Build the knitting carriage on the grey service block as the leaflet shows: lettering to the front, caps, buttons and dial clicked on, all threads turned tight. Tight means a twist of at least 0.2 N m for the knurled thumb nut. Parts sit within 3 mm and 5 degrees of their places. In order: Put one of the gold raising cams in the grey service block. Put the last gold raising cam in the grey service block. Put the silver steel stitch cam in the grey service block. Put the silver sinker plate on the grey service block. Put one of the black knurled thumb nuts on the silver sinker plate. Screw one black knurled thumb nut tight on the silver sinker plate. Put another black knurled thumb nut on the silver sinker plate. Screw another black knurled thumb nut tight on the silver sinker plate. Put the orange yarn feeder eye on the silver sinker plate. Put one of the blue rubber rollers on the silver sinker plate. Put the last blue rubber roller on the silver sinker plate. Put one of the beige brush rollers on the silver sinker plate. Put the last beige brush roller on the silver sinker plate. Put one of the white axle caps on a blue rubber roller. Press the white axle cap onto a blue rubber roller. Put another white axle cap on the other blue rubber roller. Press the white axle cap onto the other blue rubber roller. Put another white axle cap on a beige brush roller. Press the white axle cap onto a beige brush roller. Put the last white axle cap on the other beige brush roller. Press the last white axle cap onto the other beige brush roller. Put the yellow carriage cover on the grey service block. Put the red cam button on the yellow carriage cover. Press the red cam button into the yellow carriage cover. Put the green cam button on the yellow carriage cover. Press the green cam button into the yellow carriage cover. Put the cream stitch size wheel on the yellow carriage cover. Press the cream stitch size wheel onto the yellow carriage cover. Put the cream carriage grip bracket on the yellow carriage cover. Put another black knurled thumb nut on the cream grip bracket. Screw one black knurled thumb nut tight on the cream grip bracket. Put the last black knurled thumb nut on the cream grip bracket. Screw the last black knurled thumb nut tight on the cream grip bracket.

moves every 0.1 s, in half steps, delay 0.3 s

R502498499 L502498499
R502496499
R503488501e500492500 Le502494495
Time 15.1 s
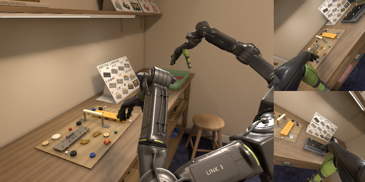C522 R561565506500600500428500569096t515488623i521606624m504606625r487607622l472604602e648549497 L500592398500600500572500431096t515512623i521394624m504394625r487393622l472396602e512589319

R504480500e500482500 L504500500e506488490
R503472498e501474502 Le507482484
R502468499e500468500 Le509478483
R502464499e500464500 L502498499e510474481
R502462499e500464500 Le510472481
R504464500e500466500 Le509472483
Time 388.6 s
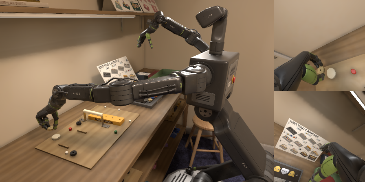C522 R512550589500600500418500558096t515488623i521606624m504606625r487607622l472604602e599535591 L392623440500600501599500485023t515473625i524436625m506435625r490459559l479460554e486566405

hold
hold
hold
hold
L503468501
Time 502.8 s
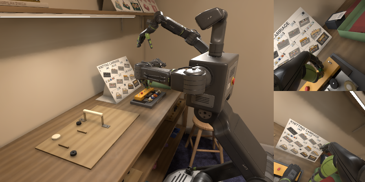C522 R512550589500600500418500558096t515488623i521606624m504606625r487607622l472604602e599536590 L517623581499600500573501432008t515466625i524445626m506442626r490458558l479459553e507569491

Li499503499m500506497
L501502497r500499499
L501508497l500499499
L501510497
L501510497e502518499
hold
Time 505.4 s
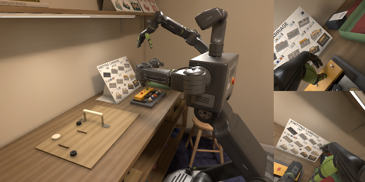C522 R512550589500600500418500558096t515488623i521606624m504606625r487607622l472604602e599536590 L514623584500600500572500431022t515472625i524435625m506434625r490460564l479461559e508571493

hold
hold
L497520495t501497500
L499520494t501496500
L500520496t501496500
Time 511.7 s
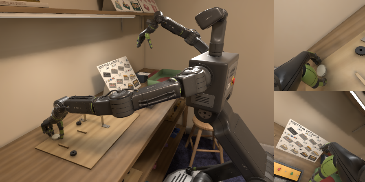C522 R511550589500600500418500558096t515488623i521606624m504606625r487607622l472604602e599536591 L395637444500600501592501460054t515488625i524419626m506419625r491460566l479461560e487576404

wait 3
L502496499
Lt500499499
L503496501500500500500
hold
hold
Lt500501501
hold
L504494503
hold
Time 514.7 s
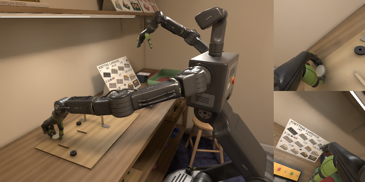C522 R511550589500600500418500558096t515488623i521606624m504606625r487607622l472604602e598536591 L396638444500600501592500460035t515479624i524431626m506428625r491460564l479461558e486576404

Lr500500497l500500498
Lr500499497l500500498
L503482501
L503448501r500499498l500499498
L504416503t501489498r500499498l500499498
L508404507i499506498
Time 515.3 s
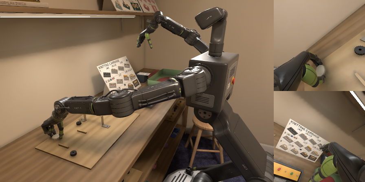C522 R511550589500600500418500558096t515488623i521606624m504606625r487607622l472604602e598536591 L396638444500600501592500460035t515479624i524431625m506428625r490459559l479460554e486576404

L521412521500504500500t501488498m500506498l500499498
L545434548500510500500r499499499
L565458571500514500500t501487498m500507498e509480479
L578478587500516500500
L584492588499518498500t501485497i499507499r500499500
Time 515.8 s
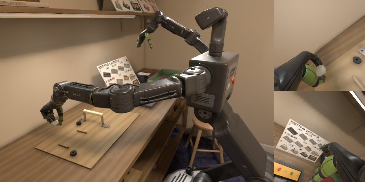C522 R511550589500600500418500558096t515488623i521606624m504606625r487607622l472604602e599536591 L399617447499600501591501458034t515479624i524431625m506428625r490458556l478459551e487569401

L586498592501518497500
L586500592502518499500
L586498592502518499500
L587496594502520499500e487496526
L586496592500518500500e485494534
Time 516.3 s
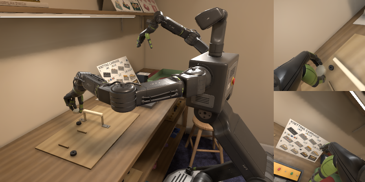C522 R511550589500600500418500558096t515488623i521606624m504606625r487607622l472604602e598536591 L420614471500600500583501445034t515479624i524431625m506428625r490457556l478458551e489567397

L585498590500518500500e484498541
L586498592501518497500e482502549
L586498592501518497500e481500556
L585498590500518500500e482498558
L585496590500518500500
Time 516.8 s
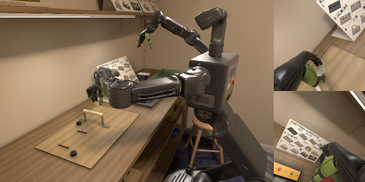C522 R511549589500600500418500558096t515488623i521606624m504606625r487607622l472604602e598536591 L445613498500600501571501430034t515479624i524431625m506428625r490457556l478458551e485566407

L585496590500518500500
L586496592502518499500
L585498590500518500500
L584498588500518500500e499498588
Re501500502 L584498588500518500500e504496589
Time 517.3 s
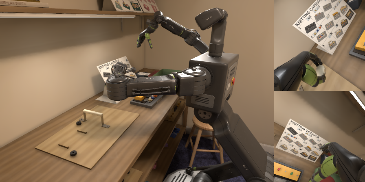C522 R511550589500600500418500558096t515488623i521606624m504606625r487607622l472604602e598536591 L465613520500600501560501420034t515479624i524431625m506428625r490457556l478458551e481566421

L585496590503518501500e509496594
L585502587500518500500
L582492589503518501500
L583496587503518501500
L582500585500516500500
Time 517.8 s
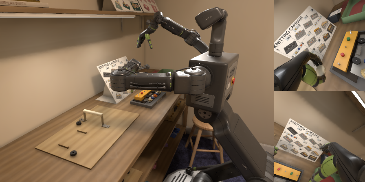C522 R511550589500600500418500558096t515488623i521606624m504606625r487607622l472604602e598536591 L488614545500600500545500411034t515479624i524431625m506428625r490457556l478458551e482567445

L577508581500516500500e541502589
L561522564503514501500
L532540533
L510546506
L500526496
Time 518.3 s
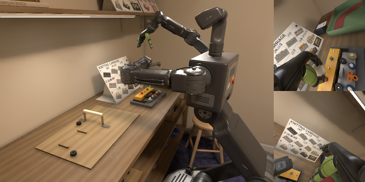C522 R512550589500600500418500558096t515488623i521606624m504606625r487607622l472604602e598536591 L510615568500600500530500405034t515479624i524431625m506428625r490457556l478458551e490567471

L497504495500500500500
hold
hold
hold
hold
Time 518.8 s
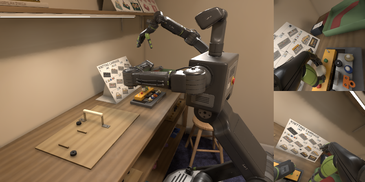C522 R511550589500600500418500558096t515488623i521606624m504606625r487607622l472604602e598536591 L512622571500600500529500404034t515479624i524431625m506428625r490457556l478458551e493572475

L497498495
hold
hold
hold
L503504496
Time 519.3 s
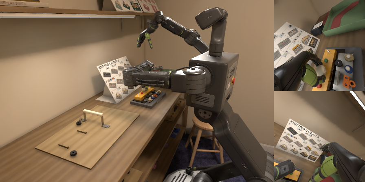C522 R512550589500600500418500558096t515488623i521606624m504606625r487607622l472604602e598536591 L512622571500600500529500404034t515479624i524431625m506428625r490457556l478458551e493572475

L505508497
L503512496
L501510497
hold
L501500497
hold
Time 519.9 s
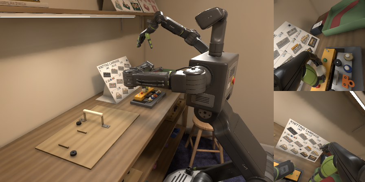C522 R512550589500600500418500558096t515488623i521606624m504606625r487607622l472604602e598536591 L512624571500600500529500404034t515479624i524431625m506428625r490457556l478458551e493573475

hold
L501500497t501489498i500505499m500506499
L501502497t500496500i500502500m500502500
L501502497t500501500i500499500m500499500
Lt500503500i499497500m500497500
Lt500505500i499495500m500495500
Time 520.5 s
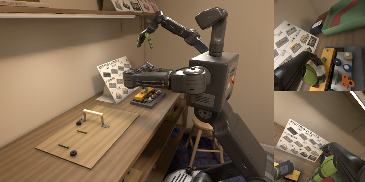C522 R512550589500600500418500558096t515488623i521606624m504606625r487607622l472604602e598536591 L512626571500600500529500404034t515479624i524431625m506428625r490457556l478458551e493574474

L501496497t500506500i500490500m500493500r500502503l500501504
L501486497t500503500i500493500m500496500r500501503l500501503
L500476500m500499500r500502507l501502506
L495478507t500499500r500500504l500500503
L493484516r500500504l500499503
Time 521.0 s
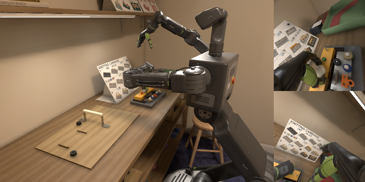C522 R512550589500600500418500558096t515488623i521606624m504606625r487607622l472604602e598536591 L512626571500600500529500404048t515485625i523423626m506422625r490458558l478459552e493574474

L490490524r500500502l500500502
L488496527r500500502
L491502521r500500502
L495506512500500500500r500500502l501500501
L497508504r500501501l501500501e506502506
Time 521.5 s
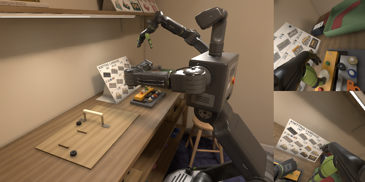C522 R512550589500600500418500558096t515488623i521606624m504606625r487607622l472604602e598536591 L511622575500600500529500404048t515485625i523421626m506422625r490459564l478460558e495572477

L497514499r500501501e503500505
L499518498l500501501e501506502
Re500500500 L500522496t500497500
L498522497t500496500
Lt501496500
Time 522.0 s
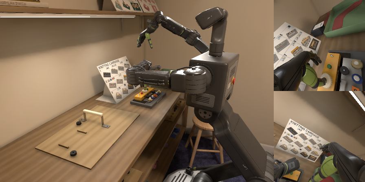C522 R512550589500600500418500558096t515488623i521606624m504606625r487607622l472604602e598536591 L510623578500600500529500404051t515488624i523421626m506422625r490460566l479460559e497572480

Lt501494500
L499522494
Lt501493500
L502520495t501492500
hold
Lt502492500
Lt502492500
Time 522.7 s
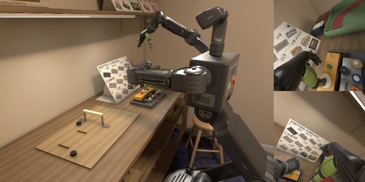C522 R512550589500600500418500558096t515488623i521606624m504606625r487607622l472604602e598536591 L510623578501600499529499404051t515488624i523421626m506422625r490460566l478461560e497571481

Lt502491500
Li500505500m500505500
L500512496t501494500
L498504497i500505500m500505500
L499496498i500504500m500503500
L496486493
L482474471503506501500t500495500
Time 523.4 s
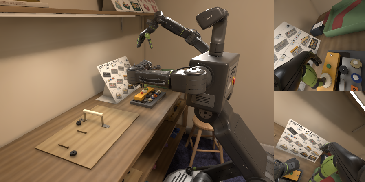C522 R512550589500600500418500558096t515488623i521606624m504606625r487607622l472604602e598536591 L510623578501600498529498404045t514486624i523425626m506426625r490460566l478461560e497571481

L463468445503510501500t500499500i500501500m500501500
L444474421503514501500t500495499i500503499m500503499r500500499l501500499
L435484408500518500500t500498500i501500500m500501500r501500500l501500500
L433490405500520500500t500496500i500502500m500502500r500500499
L433490405500520500500t500500501i500498500m500498500r500500501
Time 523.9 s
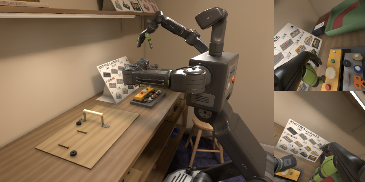C522 R512550589500600500418500558096t515488623i521606624m504606625r487607622l472604602e599536591 L504618571500600500524500403036t515480624i523429626m506429625r490460566l478461560e493570474

L431488406499518498500i500499500m500499500
L433490405499518498500e484498413
L434490406500518500500
L432488407500520500500
L432490407497520499500
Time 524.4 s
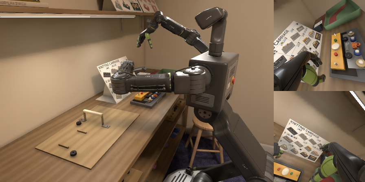C522 R511550589500600500418500558096t515488623i521606624m504606625r487607622l472604602e599536591 L485616545500600501506501400033t515478625i524429625m506429625r490460566l479461560e482571447

L432490407498518501500
L434490406500518500500
L434490406500520500500e507498448
L432490407498520501500
L431488406498518501500
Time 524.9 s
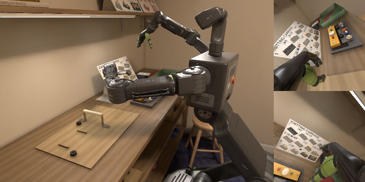C522 R511550589500600500418500558096t515488623i521606624m504606625r487607622l472604602e599536591 L466613520500600501488501401034t515478625i524429625m506429625r490460567l479461560e481572426

L435490408498518501500
L434490406498520501500
L433490409498520501500
L438492413498518501500e498488508
L458514441498512501500
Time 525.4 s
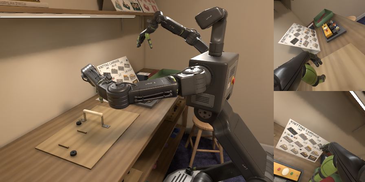C522 R511550589500600500418500558096t515488623i521606624m504606625r487607622l472604602e599536591 L446610492500600501468501405034t515478625i524429625m506429625r490460567l479461560e483572414

L481536470498506501500
L497530490
hold
hold
hold
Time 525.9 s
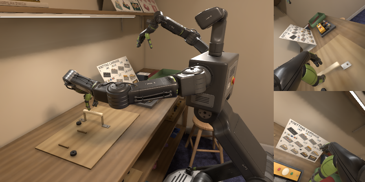C522 R511550589500600500418500558096t515488623i521606624m504606625r487607622l472604602e599536591 L435615478500600501459501409034t515478625i524429625m506429625r490460567l479461560e483572415

L503498501500500500500
hold
L504504500
L506512499500502500500
L508520498501502497500
L506522499
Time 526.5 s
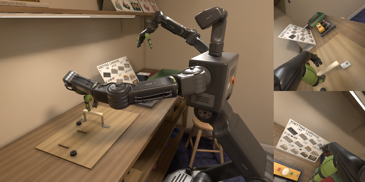C522 R511550589500600500418500558096t515488623i521606624m504606625r487607622l472604602e599536591 L435615479500600501459501409034t515478625i524429625m506429625r490460567l479461560e483572415

L504520500
L503516501
L503508501
L503502501
hold
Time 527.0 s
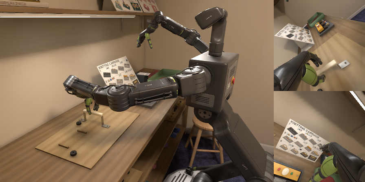C522 R511550589500600500418500558096t515488623i521606624m504606625r487607622l472604602e599536591 L436621478501600501459502409034t515478625i524429625m506429625r490460567l479461560e483575415

hold
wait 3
L505496502
hold
hold
hold
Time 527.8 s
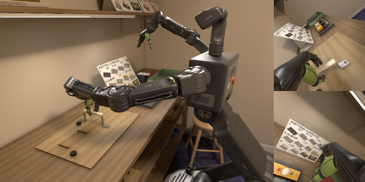C522 R511550589500600500418500558096t515488623i521606624m504606625r487607622l472604602e599536591 L436622478501600501459502409034t515478625i524429625m506429625r490460567l479461560e483575415

Lt500494500i500505500m500505500
hold
Lt500494500i500505500m500505500
Lt500495500i500505500m500505500
Lt500495500i500505500m500505500
Lt500495500i500505500m500505500
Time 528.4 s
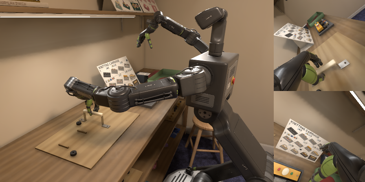C522 R511550589500600500418500558096t515488623i521606624m504606625r487607622l472604602e599536591 L436622479501600501459502409025t515473625i524433625m506433625r490460567l479461560e483575415

Lt500495500i500505500m500505500
Lt500499500i500506500m500501500
Lt500492498i499503499m500502499r500500499
L503498501t501484494i499505497m500505497r500500497l500500498
Lt502478492i498507497m499508496l500500497
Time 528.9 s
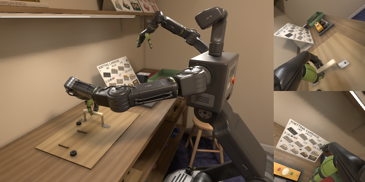C522 R511550589500600500418500558096t515488623i521606624m504606625r487607622l472604602e599536591 L436622479501600501459502409015t515469625i524439626m506439626r490460567l479461560e483575415

Lt502480493i498509497r500500497l501500497
Li498510497m499510496r500500497l501500497
Lt502482494r500500497
Lr500500497l500500498
Lr500500497l500500498
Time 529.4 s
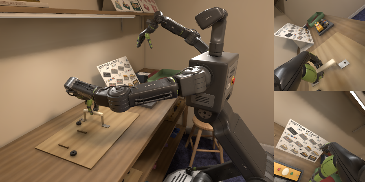C522 R511550589500600500418500558096t515488623i521606624m504606625r487607622l472604602e599536591 L436622479501600501459502409013t515467624i523439626m506439625r490460563l479461557e483575415

hold
L503482501r500499497l500499498
L503456501
L503436501
L503430501
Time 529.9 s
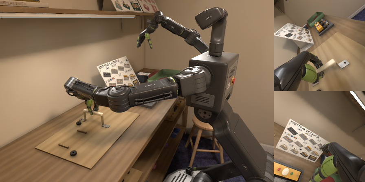C522 R511550589500600500418500558096t515488623i521606624m504606625r487607622l472604602e599536591 L436622479501600501459502409013t515467624i523439625m506439625r491460559l479461553e483575415

L503432501r499499499l500499499e495466507
L503432501
L503446501
L503472501m500509497r500499499l500499499
hold
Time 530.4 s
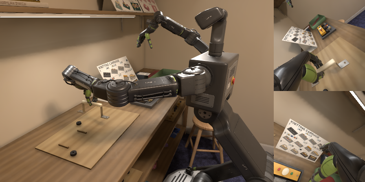C522 R511550589500600500418500558096t515488623i521606624m504606625r487607622l472604602e599536591 L436606479501600501458502409013t515467624i523439625m506439625r490459557l479459552e483569415

hold
hold
B500496502
B502486509
B504471518
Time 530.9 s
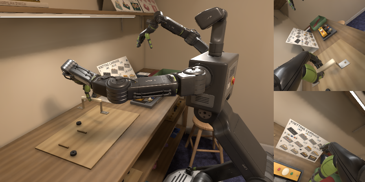C522 R511550589500600500418500558096t515488623i521606624m504606625r487607622l472604602e599536591 L436601479501600501458502409013t515467624i524439625m507439626r490458556l478458551e482566415

B505458526
B506449531
B508445533
B508445533
L497500495500500500500 B506453530
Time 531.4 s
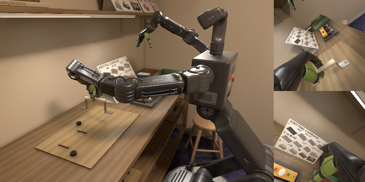C522 R511550595501600500415500553096t515488623i521606624m504606625r487607622l472604602e599536601 L443601481501600501464502407013t515467624i524439625m507439626r490458556l478458551e490566420

B505463524
B503477515
B501490506
hold
hold
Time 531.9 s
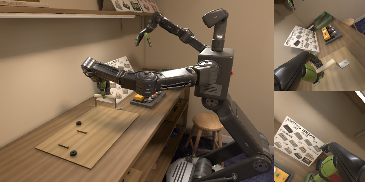C522 R510550609500600500410500543096t515488623i521606624m504606625r487607622l472604602e595536623 L454601488500600501474501403013t515467624i524439625m507439626r490458556l478458551e509566432

hold
hold
hold
L505496504
hold
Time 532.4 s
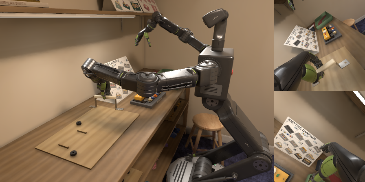C522 R509549608500600500410500543096t515488623i521606624m504606625r487607622l472604602e595536625 L454601486501600501475501403013t515467624i524439625m507439626r490458556l478458551e511566433

hold
hold
L530494541500482500500
L557492582500464500500m499510495r500499500
L571490598500458500500
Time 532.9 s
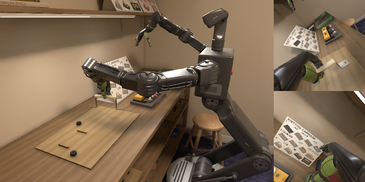C522 R509550608500600500410500543096t515488623i521606624m504606625r487607622l472604602e595536625 L455601487501600501475501403013t515467624i524439625m507439626r490458556l478458551e511566433

L571490598501456502500e510496481
L568492597503456501500e501490497
L568492597502456499500e493488513
L568492597502456499500e484484529
L569490599503458501500e480478543
